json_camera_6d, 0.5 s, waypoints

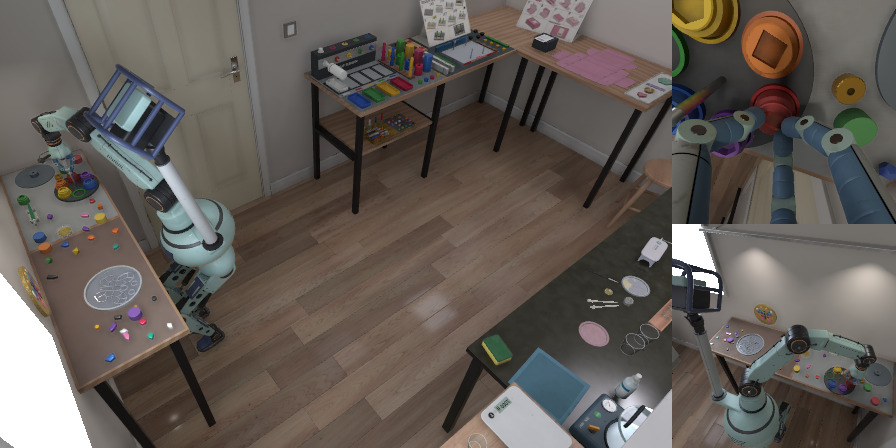R -1224 -248 2113, -1 70 72, -54 -60 58, 11, tips 0 -28 148, 6 3 147, -6 3 147. Base. Camera 1411, 1 -70 -71
{"arm": {"position": [-1.224, -0.248, 2.113], "rotation": [-0.841, 0.383, -0.382, -0.541, -0.605, 0.584], "gripper": 0.011, "thumb": [0.000, -0.028, 0.148], "index": [0.006, 0.003, 0.147], "middle": [-0.006, 0.003, 0.147]}, "base": [0.000, 0.000, 0.000]}

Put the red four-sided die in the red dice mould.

{"arm": {"position": [-1.224, -0.255, 2.106], "rotation": [-0.841, 0.383, -0.382, -0.541, -0.606, 0.584], "gripper": 0.000, "thumb": [0.000, -0.024, 0.147], "index": [0.000, 0.000, 0.144], "middle": [0.000, 0.000, 0.144]}, "base": [0.000, 0.000, 0.000]}
